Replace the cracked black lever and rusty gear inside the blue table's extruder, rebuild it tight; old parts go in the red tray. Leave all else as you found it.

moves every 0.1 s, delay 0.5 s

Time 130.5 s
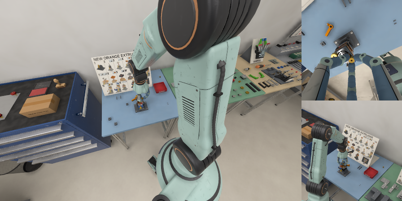C554 R484635347501600500571499430012t500487646i511507646m488507646e517511294

R500500500500446500500t500507497i492494496m509497496
R500500500500445500500m509496496
R500500500500445500500i492494495
R500500500500445499500
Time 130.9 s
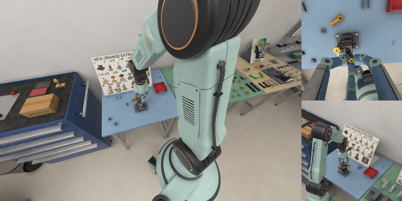C554 R484635347500600500599500487011t500487646i511507646m488506646e517511294

R500500500500445499500
R500500500500445500500
R500500500500445500500
R501500500500445500500
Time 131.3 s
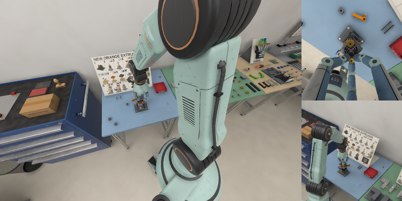C554 R484635347500600500576500565010t500487646i511506646m488507646e517511294

R500500500500445499500
R500500500500446499500
R500500500500445500500
R500500501500445500500
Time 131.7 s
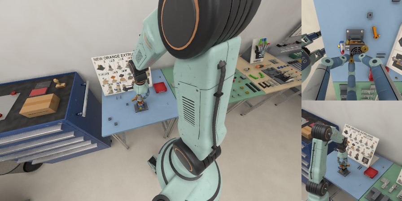C554 R484635347500600500493500600010t500487646i511506646m488507646e517511294

R500500501500445500500
R500500500500445499500
R500500500500446499500
R500500500500444500500
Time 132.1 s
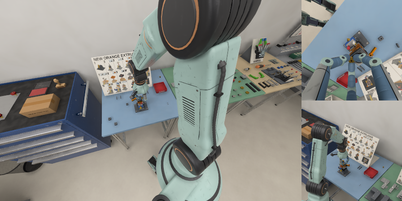C554 R484635347500600500422500563010t500487646i511506646m488507646e517511294

R500500501500445500500
R500500501500445500500
R500500500500446500500
R500500500501446500500
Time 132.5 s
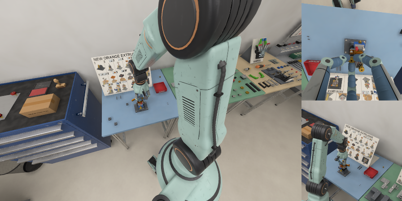C554 R484635347500600500401500484010t500487646i511506646m488507646e517511294

R499500500501445500500
R499500500500445499500
R500500500500446499500
R500500500500458500500
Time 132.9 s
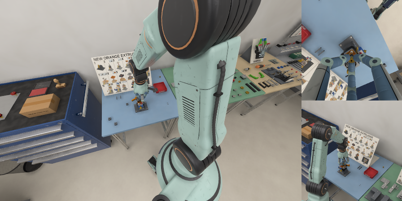C554 R484635347500600499437499422010t500487646i511506646m488507646e517511294

R500500500500479500500
hold
hold
hold
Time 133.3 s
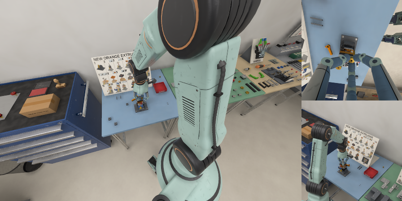C554 R484635347500600500515500401010t500487646i511506646m488507646e517511294

Rt500506497i495496497m507497496
Rt500502499i498498499m502499499
Rt500499500i501501500m499501500
Rt500497500i503502500m497502500
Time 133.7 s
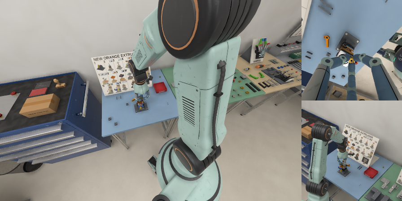C554 R484635347500600500532500405011t500487646i511506646m488507646e517511294

Rt500495500i504502500m496502500
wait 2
Ri502501500
R500500500500503500500t500499500
R500500500500523500500
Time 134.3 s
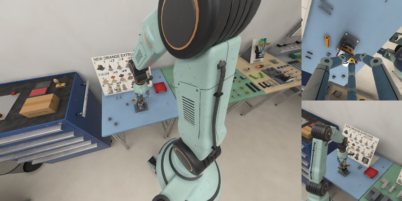C554 R484635347500600500532500405018t500483646i514508646m485508646e517511294

R500500500500544500500m499501500
R500499500500552501500
R500499500500554501500
R500499500500555500500
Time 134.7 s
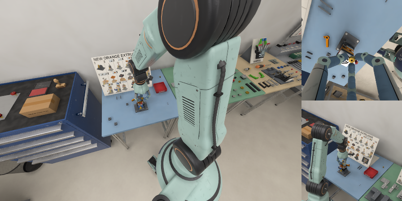C554 R484635347500600500531500405022t500481647i516509646m484509646e517511294

R500500500500555500500
R500499500500554500500
R500499500500554500500
R500500500500555501500
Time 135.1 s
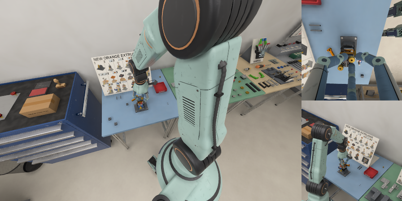C554 R484634347500600500449500414023t500481647i517509646m483510646e518511293

R500500500500555501500
R500500500499555500500
R500500500499555500500
R500500500500555501500
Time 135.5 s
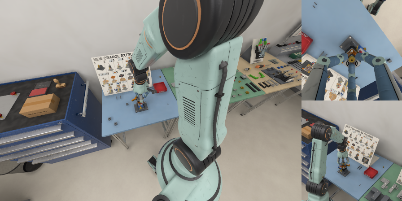C554 R484634347500600500402500479023t500481647i517509646m483510646e518511293

R500500500501554501500
R500500500500555500500
R500500500499554500500
R500500500500554501500
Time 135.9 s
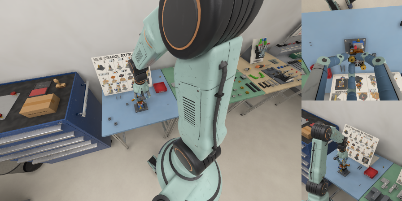C554 R484634347500600500419500558023t500481647i517509646m483510646e518511293

R500500500500555501500
R500500500500555500500
R500500500500555500500
R500500500500554500500
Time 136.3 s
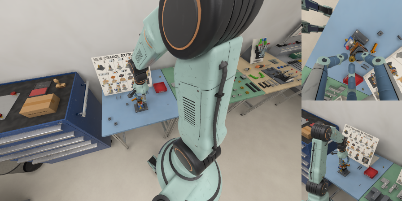C554 R484634347500600500478500598023t500481647i517509646m483510646e518511293

R500500500500555501500
R500500500500556501500
R500500500500555500500
R500500500500555500500
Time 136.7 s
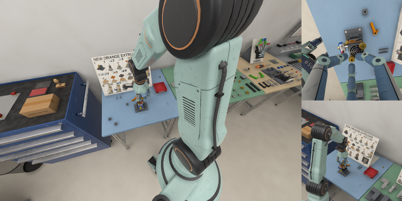C554 R484634347500600500557500582023t500481647i517509646m483510646e518511293

R500500500500555500500
R500500500500555500500
R500500500500550500500
R500501500500532500500
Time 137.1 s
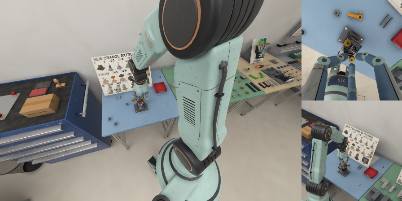C554 R484634347500600500599500512023t500481647i517509646m483510646e518511293

R500502500500511500500
R500502500
hold
hold
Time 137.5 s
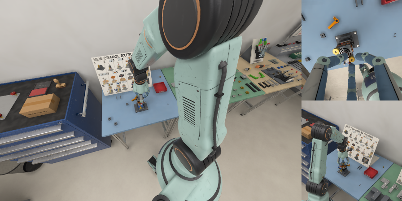C554 R484634347500600500577500436023t500481647i517509646m483510646e518511293

Rt500505500i496498500m503498500
hold
Rt500505500m503498500
Rt500503500i496498500m504498500
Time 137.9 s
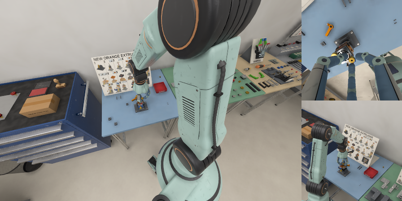C554 R484635347500600500571500429023t500481647i517509646m483510646e517511294

hold
Rt500502499i498499499m502499499
Rt500505497i494497496m505497497
Rt500508496i492495495m508495495
R500500500500496500500m507496496
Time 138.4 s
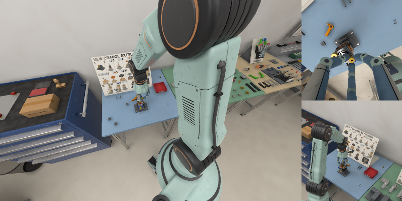C554 R484635347500600500571500429015t500486647i513507646m486508646e517511294

R500500500500477500500i492495496m507496496
R500499500500457500500
R500499500500447500500
R500500500500445500500i493494496
R500500500500446500500
R500499500500446500500
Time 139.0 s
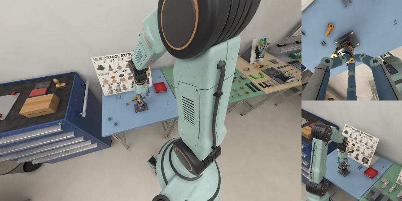C554 R484635347500600500576500435011t500487646i511507646m488507645e517511294

R500499500500445500500
R500500500500445500500
R500500500500445500500
R500500500501445499500
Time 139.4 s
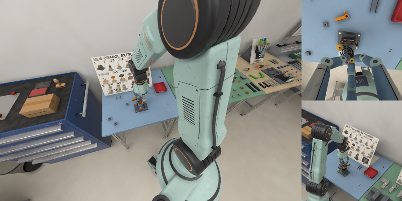C554 R484635347500600500600500508011t500487646i511507646m488506645e517511294

R500500500501445499500
R500499500500446500500i494493496m508497496
R500500500499445500500
R500500500500445499500
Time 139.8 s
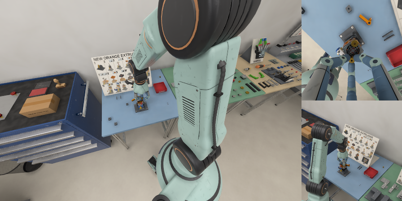C554 R484635347500600500561500579011t500487646i511507646m488506645e517511294

R500500500500446499500
R500500500500445500500
R500500500500445500500
R500500500500445499500
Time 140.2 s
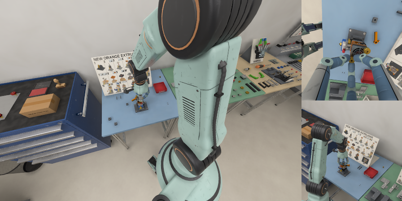C554 R484635347500600500483500598011t500487646i511507646m488507645e517511294

R500500500500444499500
R500500500500445500500
R500500500500445500500
R500500500500446500500
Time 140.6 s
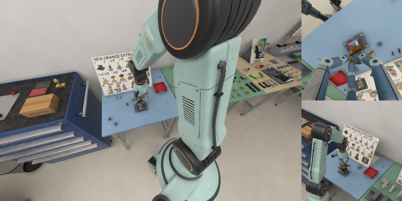C554 R484635347500600500411500545011t500487646i511506646m488507645e518511293

R500500500500445499500
R500500500501445499500
R500500500500445500500
R500500500500445500500
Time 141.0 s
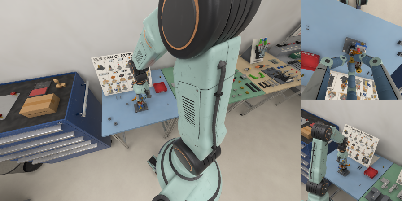C554 R484635347500600500404500474011t500487646i511506646m488507645e517511294

R500500500500445500500
R500500500500450500500
R500500500500469500500
R500500500500489500500
